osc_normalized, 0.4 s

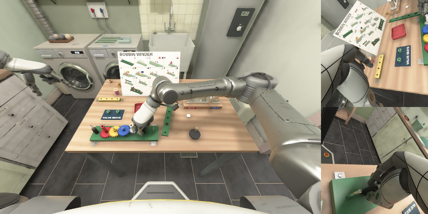R 402 83 49, 7 13 -99, -72 69 4, 11, tips 16 38 134, 26 65 135, 7 64 135, -12 46 60. L 518 484 202, 0 0 -100, -58 82 0, 69, tips 9 7 134, 17 -108 135, 7 -47 81, -10 -43 71. Base. Head 0 48. Camera 133 3 512, 67 0 -75, 0 -100 0

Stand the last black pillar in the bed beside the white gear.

[0.000, 0.000, 0.000, 0.000, 0.000, 0.000, 0.72, 0.008, -0.039, 0.008, 0.003, 0.029, 0.005, 0.000, 0.017, 0.004, 0.000, 0.000, 0.000, 0.014, -0.405, 0.003, 0.000, 0.005, -0.146, 0.13, 0.014, -0.083, -0.007, 0.000, 0.085, -0.030, 0.000, 0.000, 0.000, 0.000, 0.000, 0.000, 0.000, 0.000, 0.000, 0.000, 0.000]
